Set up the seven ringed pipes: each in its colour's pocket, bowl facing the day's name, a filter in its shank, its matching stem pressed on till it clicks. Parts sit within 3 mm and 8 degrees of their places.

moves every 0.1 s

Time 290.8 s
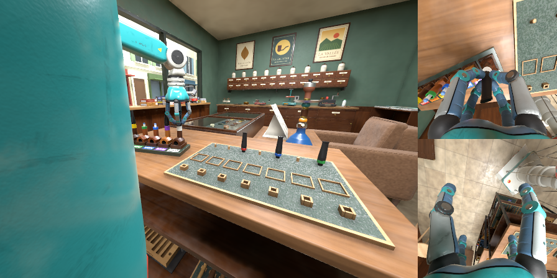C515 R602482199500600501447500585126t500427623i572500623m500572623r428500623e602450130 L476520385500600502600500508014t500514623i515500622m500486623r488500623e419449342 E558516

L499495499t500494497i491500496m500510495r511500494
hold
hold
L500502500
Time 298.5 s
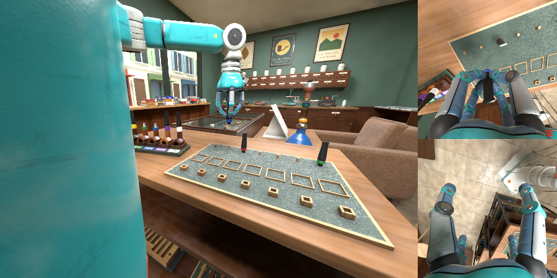C515 R602482199500600501447500585126t500427623i572500623m500572623r428500623e602450130 L521511373500600500600500500015t500514623i512500623m500486624r485500623e449455357 E558516

L452484513500498500500i492500496m501513493
L452484513500498500500
L451483514500498500500
L451483514500498500500
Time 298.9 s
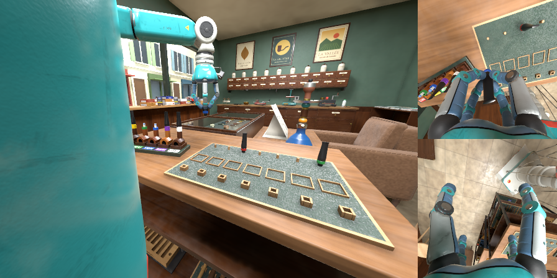C515 R602482199500600501447500585126t500427623i572500623m500572623r428500623e602450130 L500504379501600500600499503014t500514623i512500623m500486623r485500623e432451351 E558516

L451484514500497501500
L452484513500497501500
L452484513500498500500t500492496m501512494
L451484514500498500500e476499482
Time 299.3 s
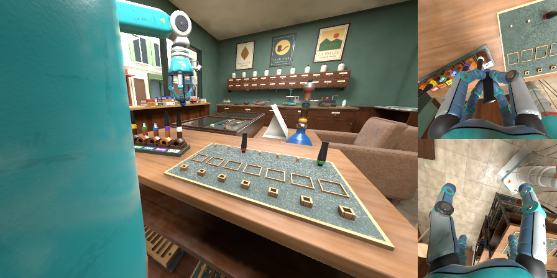C515 R602482199500600501447500585126t500427623i572500623m500572623r428500623e602450130 L479497384500600500600500506014t500514623i512500623m500486623r485500623e420448342 E558516

L451486514500497500500
L452493514m501512493
L452503513500498501500m501512493
L461519511500497501500m501513493
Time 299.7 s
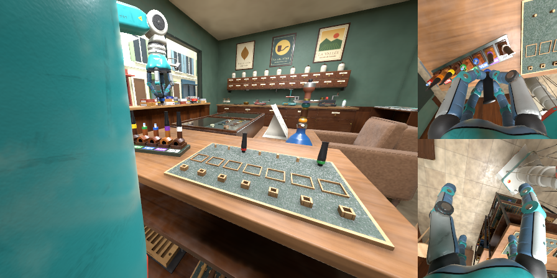C515 R602482199500600501447500585126t500427623i572500623m500572623r428500623e602450130 L458495390500600500600500510014t500514623i512500623m500486623r485500623e411448335 E558516

L473532508500497500500m501512494
L485533505m501512494
L494525502500499500500m502512494
L499513500i493500497m502512494
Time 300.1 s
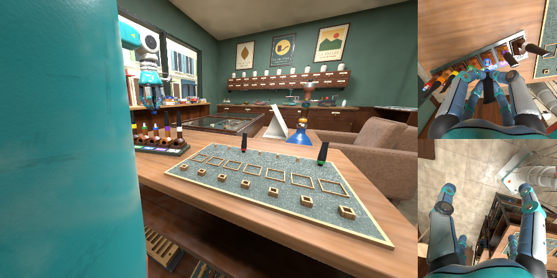C515 R602482199500600501447500585126t500427623i572500623m500572623r428500623e602450130 L450508393500600500599500513014t500514623i512500623m500486623r485500623e410447333 E558516

L500504499m502512494
Lm502512494
Lm502512494
L499499500m502512494
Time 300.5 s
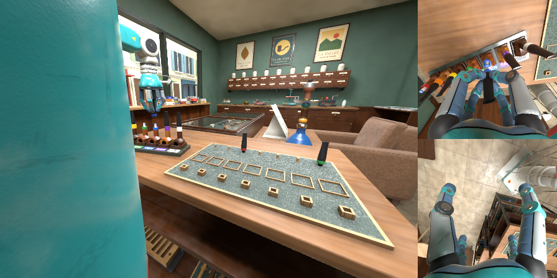C515 R602482199500600501447500585126t500427623i572500623m500572623r428500623e602450130 L450509393500600500599500513014t500514623i513500623m500486623r485500623e410447333 E558516

L499503500500501499500m502512494
L498508500500502498500m502512494
L499511500500502499500m502512494
L500510500m502512494
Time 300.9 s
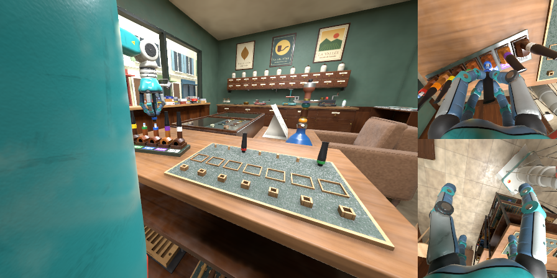C515 R602482199500600501447500585126t500427623i572500623m500572623r428500623e602450130 L450513393501600500599499511014t500514623i513500623m500486623r485500623e410447333 E558516

L500510500m502513494
L500509500m502513494
Lm502513494
Lm502513494
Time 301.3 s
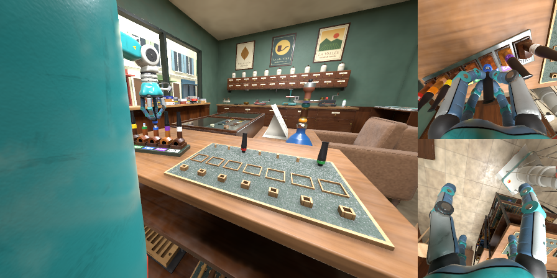C515 R602482199500600501447500585126t500427623i572500623m500572623r428500623e602450130 L450516393501600500599499510014t500514623i513500623m500486623r485500623e410448334 E558516

L499499499m502513494
Lm502513493
Lm502513493
Lm502513493
L500501500m502513493
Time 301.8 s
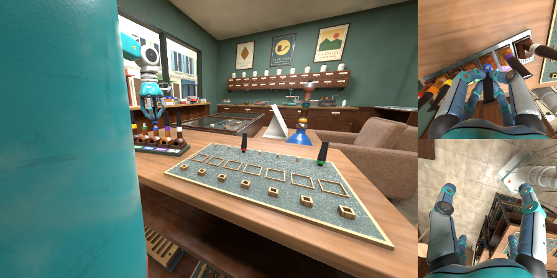C515 R602482199500600501447500585126t500427623i572500623m500572623r428500623e602450130 L450516393501600500599499510014t500514623i513500623m500486623r485500623e410448334 E558516

L500504500m502513493
L500507500m502513493
L500508500m502513493
L500509500i492500496m502513493e500504502
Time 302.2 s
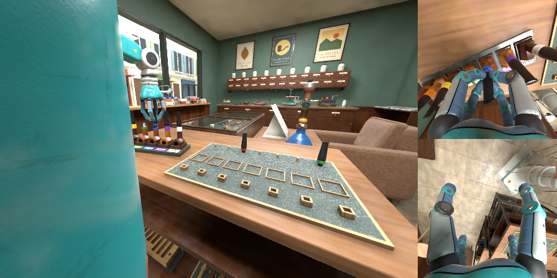C515 R602482199500600501447500585126t500427623i572500623m500572623r428500623e602450130 L450519393501600500599499510014t500514623i513500623m500486623r485500623e410448334 E558516

L500509500m502513493
L500508500m502513493
L499511500t501491495i491500496m503514493r512500494
L499511500t501490495i490500496m503515492r513500494
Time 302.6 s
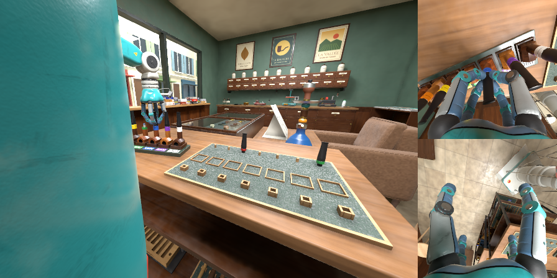C515 R602482199500600501447499585126t500427623i572500623m500572623r428500623e602450130 L450522393502600501599498511014t500514623i513500622m500487623r486500623e410449335 E558516

Li486500493m500516492r515500493
L499508500
L498504500
L498499500i487500493
L499494499
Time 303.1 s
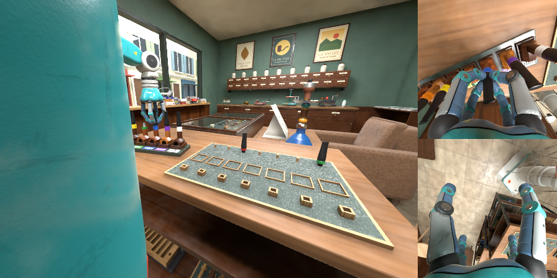C515 R602482199500600501447500585126t500427623i572500623m500572623r428500623e602450130 L450521393501600500599499510014t500514623i512500622m500486623r486500623e410449335 E558516

L499493499
L500494500t500492497i491500496m500512495r511500495
hold
Lm500512494
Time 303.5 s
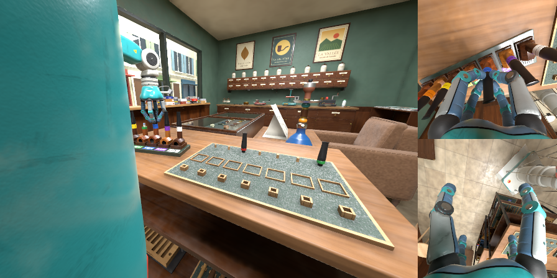C515 R602482199500600501447500585126t500427623i572500623m500572623r428500623e602450130 L450519393501600500599499510014t500514623i513500623m500486624r485500623e410448334 E558516

Lt500492496
L499499499
L499501499
L499504500t500494497i492500496m500510495r509500496
L500504500t500498499i497500499m500504499r503500499
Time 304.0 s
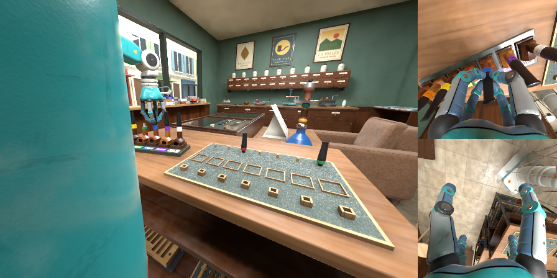C515 R602482199500600501447500585126t500427623i572500623m500572623r428500623e602450130 L450521393501600500599499510014t500514623i513500623m500486624r485500623e410448334 E558516

Lt500501500i501500500m500499500r499500500
Lt500502500i502500500m500498500r498500500
Lt500503500i503500500m500497500r497500500
Lt500504500i504500500m500496500r496500500
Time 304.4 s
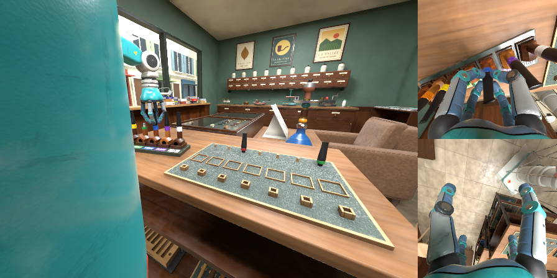C515 R602482199500600501447500585126t500427623i572500623m500572623r428500623e602450130 L450521393501600500599499510019t500516624i515500623m500484624r483500623e410448334 E558516

Li505500500m500495500r496500500
Lm500497499r498500499
hold
hold
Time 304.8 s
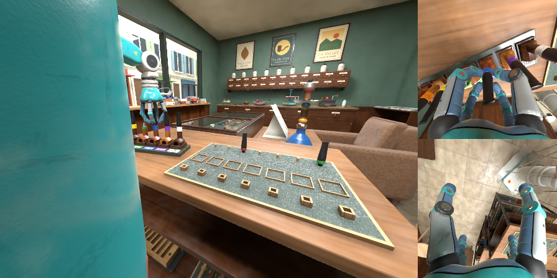C515 R602482199500600501447500585126t500427623i572500623m500572623r428500623e602450130 L450521393501600500599499510026t500520624i519500623m500480623r480500623e410448335 E558516

L500497500
L499489500
L499479500
L499469499
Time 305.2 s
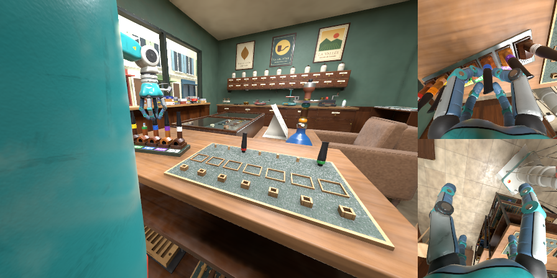C515 R602482199500600501447500585126t500427623i572500623m500572623r428500623e602450130 L450515393501600500599499510026t500520624i520500623m500480623r480500622e410448334 E558516

L501462498t500502499i502500500m500499500r498500500
L512466495500501500500
L527476491
L540487487499502500500
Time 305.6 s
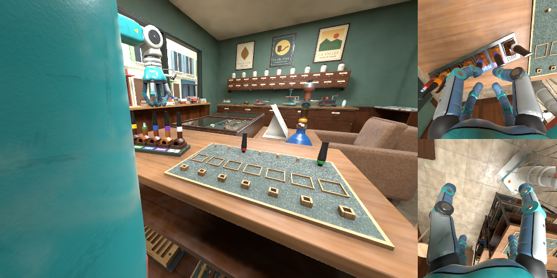C515 R602482199500600501447500585126t500427623i572500623m500572623r428500623e603450130 L458503390501600500600499509029t500521623i521500623m500479623r479500622e410447334 E558516

L547496484499502500500
L549501483500502500500
L549504483500502500500
L549505483500502500500
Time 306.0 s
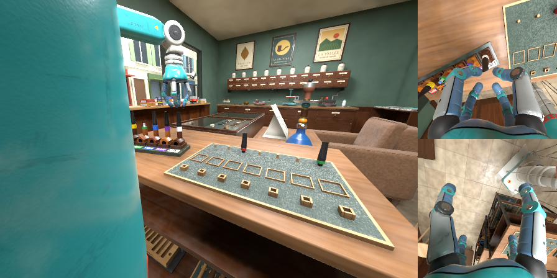C515 R602482199500600501447500585126t500427623i572500623m500572623r428500623e602450130 L479504383501600500600499506029t500522623i522500623m500479623r478500622e418448341 E558516

L550505483500502500500
L550504483500502500500
L549504483500502500500
L549504483500502500500
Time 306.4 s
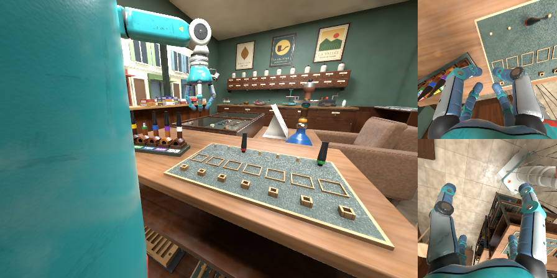C515 R602482199500600501447500585126t500427623i572500623m500572623r428500623e602450130 L501507376501600500600499503029t500522623i522500623m500479623r478500622e430451350 E558516

L549505483500502500500e539504517
L550505483500502500500
L550504483
L549504483500502500500
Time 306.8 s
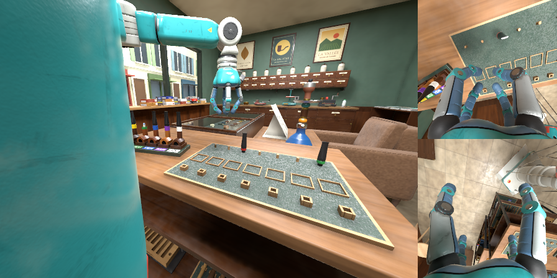C515 R602482199500600501447500585126t500427623i572500623m500572623r428500623e602450130 L523509369500600499600500501029t500522623i522500623m500479623r478500622e448453357 E558516

L548504484
L549504483500502499500
L550504483500502499500
L549504483501502500500
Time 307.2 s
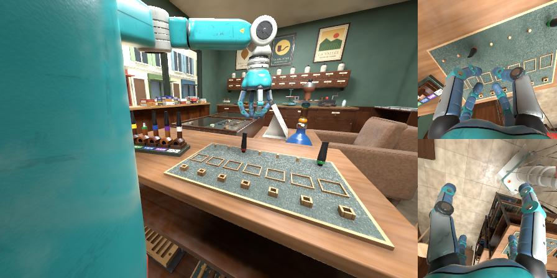C515 R602482199500600501447500585126t500427623i572500623m500572623r428500623e602450130 L544512362500600499600500498029t500522623i522500623m500479623r478500622e469456359 E558516

L549505483501502500500
L549505483500502500500
L549504483500502500500e549503485
L549504483501502499500
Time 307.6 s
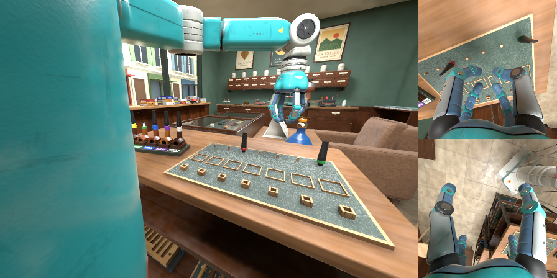C515 R602482199500600501447500585126t500427623i572500623m500572623r428500623e602450130 L566514355500600500600500495029t500522623i522500623m500479623r478500622e491458354 E558516

L549505483501502499500
L548509483500502500500
L545512484500502500500
L534515488
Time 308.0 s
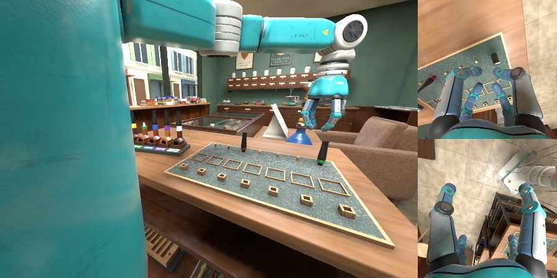C515 R602481199500600501447500585126t500427623i572500623m500572623r428500623e602450130 L586519348499600500600501492029t500522623i522500623m500479623r478500622e512463343 E558516

L520515493501501499500
L508510497
hold
hold
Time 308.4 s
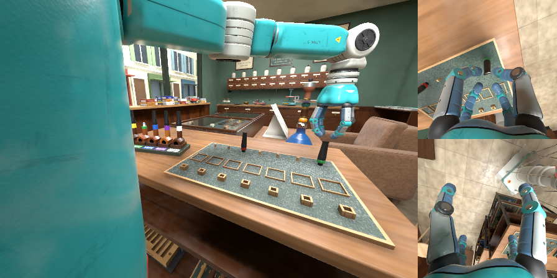C515 R602481199500600501447500585126t500427623i572500623m500572623r428500623e602450130 L590523347500600500600500491029t500522623i522500623m500479623r478500622e517466339 E558516

hold
L499505500
L499513500
L499520500
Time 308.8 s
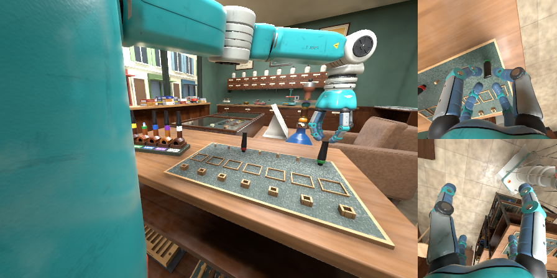C515 R602481199500600501447500585126t500427623i572500623m500572623r428500623e602450130 L589527347500600501600500491029t500522623i522500623m500479623r478500622e517467339 E558516

L500523500
L500523500
L499521500
L499516500
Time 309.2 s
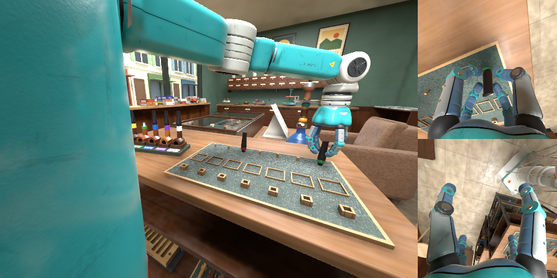C515 R602481199500600501447500585126t500427623i572500623m500572623r428500623e602450130 L589537347500600500600500491029t500522623i522500623m500479623r478500622e518473339 E558516

L499510499
hold
L499500499
hold
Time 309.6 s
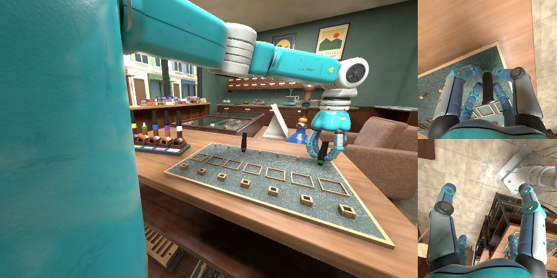C515 R602481199500600501447500585126t500427623i572500623m500572623r428500623e602450130 L589539347500600501600500491029t500522623i522500623m500479623r478500622e518474339 E558516

Lt500496500i496500500m500504500r504500500
hold
Lt500496500i495500500m500504500
Lt500496500i495500500m500505500r504500500
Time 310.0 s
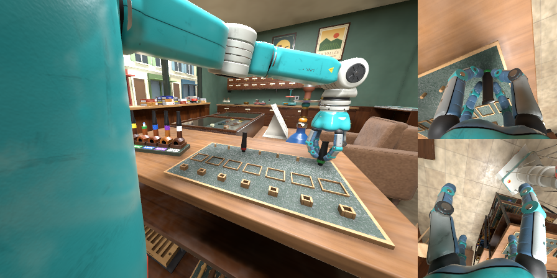C515 R602481199500600501447500585126t500427623i572500623m500572623r428500623e602450130 L589539347500600501600500491021t500517623i518500623m500483623r482500623e518474339 E558516

Lt500496500i495500500m500505500
Lt500496500i495500500m500505500r504500500
Lt500501500i495500500m500501500r504500500
Lt500499500i499500500m500502499r501500500
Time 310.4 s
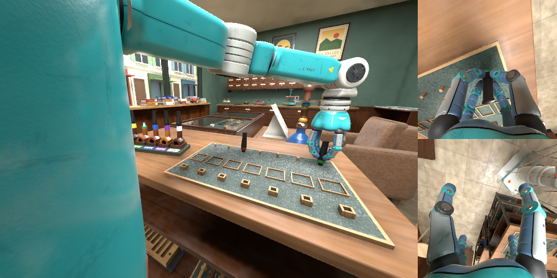C515 R602481199500600501447500585126t500427623i572500623m500572623r428500623e602450130 L589539347500600501600500491018t500516623i514500624m500485624r484500623e518474339 E558516

Lt500495497i494500496m500508496r506500497
Lt500491496i488500493m500514493r511500494
Lt500489495i485500491m500516491r514500492
hold
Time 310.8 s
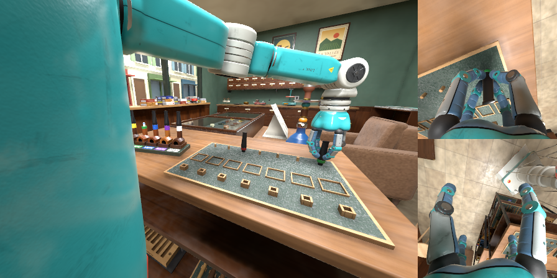C515 R602481199500600501447500585126t500427623i572500623m500572623r428500623e602450130 L589539347500600501600500491014t500514623i513500622m500486623r485500622e518474339 E558516

L499493500t500491495i486500493m500515492
L499483500
L494472501i487500493
L485465504500499500500
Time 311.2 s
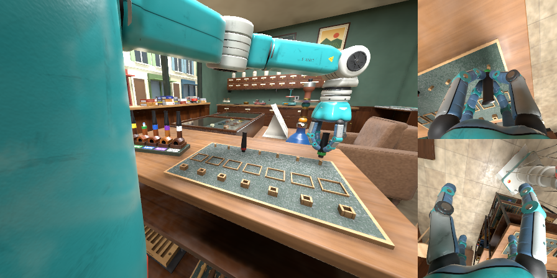C515 R602482199500600501447500585126t500427623i572500623m500572623r428500623e602450130 L588531348500600501600500491014t500514622i513500623m500487623r486500622e517471340 E558516

L472466508
L460472512499498500500
L453477515499498500500
L450482516500498500500
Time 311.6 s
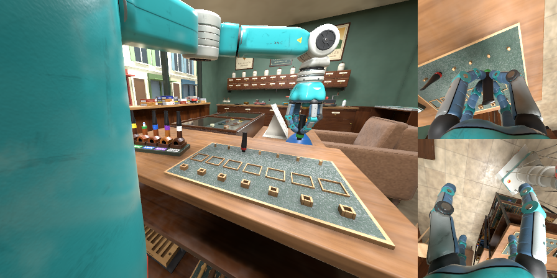C515 R602481199500600501447500585126t500427623i572500623m500572623r428500623e602450130 L571520353501600500600499494014t500514622i513500623m500487623r486500622e501463351 E558516

L449486515500498500500
L449487515500498501500
L449487516500498501500
L449487516499498500500
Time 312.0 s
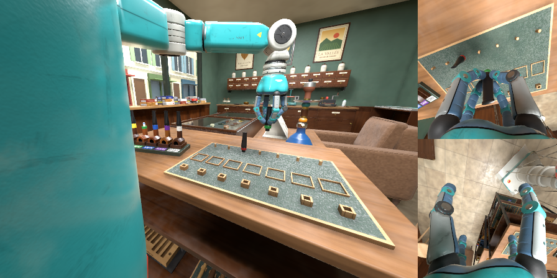C515 R602481199500600501447500585126t500427623i572500623m500572623r428500623e602450130 L549515360500600501600500497014t500514622i513500623m500487623r486500622e479458358 E558516

L449487516499498500500
L449486516500498501500
L449486516500498501500
L449487515
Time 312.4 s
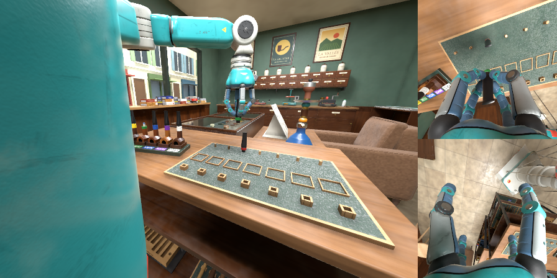C515 R602481199500600501447500585126t500427623i572500623m500572623r428500623e602450130 L527509367500600500600500500014t500514622i513500623m500487623r486500622e457455358 E558516

L449487516500498500500
L450487516
L449487516500498500500
L449487516500498500500
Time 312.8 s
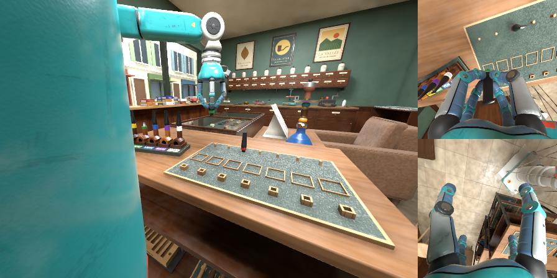C515 R602481199500600501447500585126t500427623i572500623m500572623r428500623e602450130 L505504374501600500600499503014t500514622i513500623m500487623r486500622e438452353 E558516

L450487516500498500500
L450487516500498501500
L449486516500498501500
L449487516500498500500
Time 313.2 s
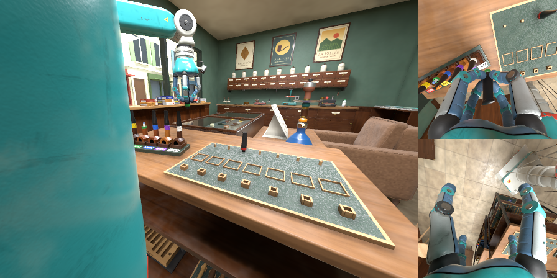C515 R602481199500600501447500585126t500427623i572500623m500572623r428500623e602450130 L483499381500600500600500506014t500514622i513500623m500487623r486500622e423449345 E558516

L449487516500498500500
L449487516
L450487516500498500500e480501484
L450488516t500490495r512500494
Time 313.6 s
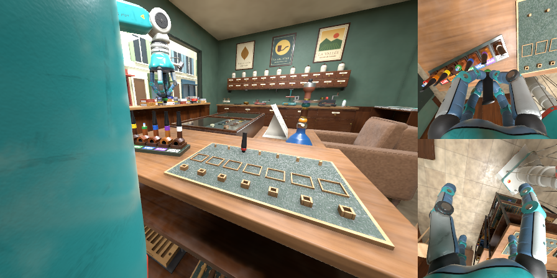C515 R602482199500600501447500585126t500427623i572500623m500572623r428500623e602450130 L462494388501600500600499509014t500514622i513500623m500487623r486500622e412448336 E558516

L450492516500498500500
L449500516500498501500
L455513515500498501500
L465529512500498500500
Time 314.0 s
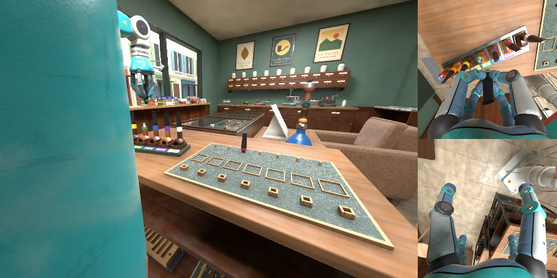C515 R602482199500600501447500585126t500427623i572500623m500572623r428500623e602450130 L441497394500600500599500512014t500514622i513500623m500487623r486500622e407448331 E558516

L477536507500498500500
L489531503
L496520501501499500500
L500508500
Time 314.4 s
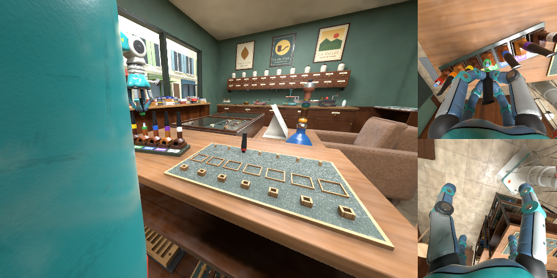C515 R602482199500600501447500585126t500427623i572500623m500572623r428500623e602450130 L437509396500600500599500513014t500514622i513500623m500487623r486500622e407448330 E558516

Li488499494m500516492r512499494
hold
hold
L499504500500503500500e499504501
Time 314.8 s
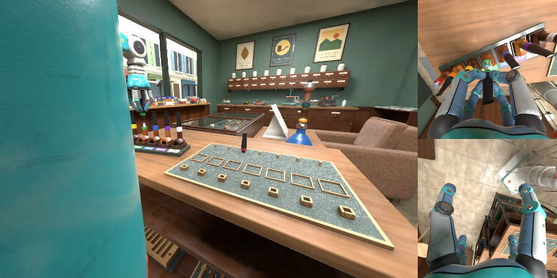C515 R602482199500600501447500585126t500427623i572500623m500572623r428500623e602450130 L437509396500600500599500513014t500514622i513500623m500487623r486500622e407448330 E558516

L499510500500505500500
L499512500
L499510500
L500509500
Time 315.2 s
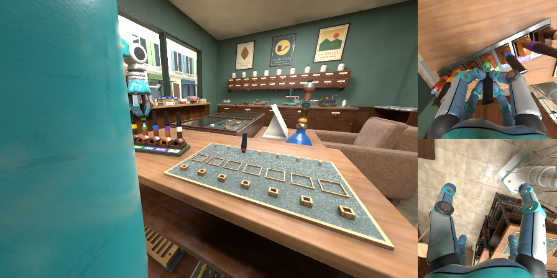C515 R602482199500600501447500585126t500427623i572500623m500572623r428500623e602450130 L437514396500600500600500509014t500514622i513500623m500487623r486500622e406449331 E558516

L500509499
L500505500
hold
hold
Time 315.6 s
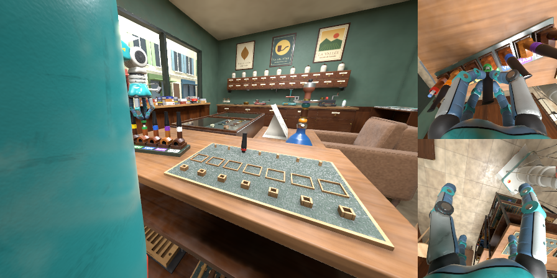C515 R602482199500600501447500585126t500427623i572500623m500572623r428500623e602450130 L437517396500600500600500509014t500514622i513500623m500487623r486500622e407449331 E558516

L499499499
L499500499
L499503500
L500506500
